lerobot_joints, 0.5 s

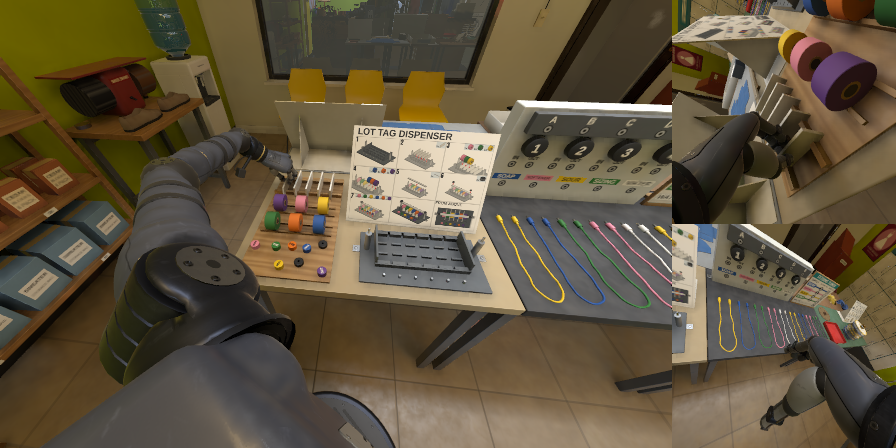R joints 110 55 -72 103 -99 95 -133, 532 -256 365, 0 0 -100, 100 0 0, 96, tips 15 -12 123, 21 106 124, 4 106 125, -13 107 122, -28 104 102. L joints 44 80 -52 44 133 -62 -111, 476 712 44, 32 26 -91, -64 77 0, 0, tips 15 -41 124, 24 -55 125, 5 -56 124, -10 -41 58, -20 -38 54. Torso joints 628. Base. Head 46 45. Camera 106 58 541, 49 50 -71, 72 -70 0
{"right_j1.pos": 109.6, "right_j2.pos": 54.6, "right_j3.pos": -72.5, "right_j4.pos": 103.3, "right_j5.pos": -99.0, "right_j6.pos": 95.4, "right_j7.pos": -133.2, "right_grip.pos": 100, "right_thumb_x.pos": 15.0, "right_thumb_y.pos": -12.0, "right_thumb_z.pos": 123.1, "right_index_x.pos": 21.1, "right_index_y.pos": 105.6, "right_index_z.pos": 124.2, "right_middle_x.pos": 3.9, "right_middle_y.pos": 106.3, "right_middle_z.pos": 125.3, "right_ring_x.pos": -12.5, "right_ring_y.pos": 106.7, "right_ring_z.pos": 121.6, "right_little_x.pos": -28.1, "right_little_y.pos": 104.4, "right_little_z.pos": 102.2, "left_j1.pos": 44.5, "left_j2.pos": 79.9, "left_j3.pos": -52.5, "left_j4.pos": 44.3, "left_j5.pos": 132.6, "left_j6.pos": -62.0, "left_j7.pos": -111.3, "left_grip.pos": 0, "left_thumb_x.pos": 15.2, "left_thumb_y.pos": -40.9, "left_thumb_z.pos": 123.6, "left_index_x.pos": 24.1, "left_index_y.pos": -55.0, "left_index_z.pos": 124.9, "left_middle_x.pos": 4.7, "left_middle_y.pos": -55.9, "left_middle_z.pos": 124.5, "left_ring_x.pos": -9.6, "left_ring_y.pos": -40.6, "left_ring_z.pos": 58.5, "left_little_x.pos": -20.4, "left_little_y.pos": -38.2, "left_little_z.pos": 54.3, "t1.pos": 628.1, "forward.pos": 0.0, "left.pos": 0.0, "turn_left.pos": 0.0, "pan.pos": 45.9, "tilt.pos": 45.5}

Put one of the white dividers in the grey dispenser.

{"right_j1.pos": 109.6, "right_j2.pos": 54.8, "right_j3.pos": -72.4, "right_j4.pos": 103.4, "right_j5.pos": -98.9, "right_j6.pos": 95.4, "right_j7.pos": -133.2, "right_grip.pos": 100, "right_thumb_x.pos": 14.9, "right_thumb_y.pos": -12.0, "right_thumb_z.pos": 123.1, "right_index_x.pos": 21.1, "right_index_y.pos": 105.6, "right_index_z.pos": 124.2, "right_middle_x.pos": 3.9, "right_middle_y.pos": 106.3, "right_middle_z.pos": 125.3, "right_ring_x.pos": -12.6, "right_ring_y.pos": 106.7, "right_ring_z.pos": 121.6, "right_little_x.pos": -28.2, "right_little_y.pos": 104.3, "right_little_z.pos": 102.2, "left_j1.pos": 46.1, "left_j2.pos": 81.8, "left_j3.pos": -51.9, "left_j4.pos": 46.8, "left_j5.pos": 130.8, "left_j6.pos": -63.2, "left_j7.pos": -108.5, "left_grip.pos": 0, "left_thumb_x.pos": 20.3, "left_thumb_y.pos": -76.2, "left_thumb_z.pos": 103.2, "left_index_x.pos": 19.3, "left_index_y.pos": -34.1, "left_index_z.pos": 114.9, "left_middle_x.pos": 5.1, "left_middle_y.pos": -39.7, "left_middle_z.pos": 115.2, "left_ring_x.pos": -9.7, "left_ring_y.pos": -40.6, "left_ring_z.pos": 57.9, "left_little_x.pos": -20.2, "left_little_y.pos": -37.8, "left_little_z.pos": 54.6, "t1.pos": 628.2, "forward.pos": 0.0, "left.pos": 0.0, "turn_left.pos": 0.0, "pan.pos": 45.8, "tilt.pos": 45.5}
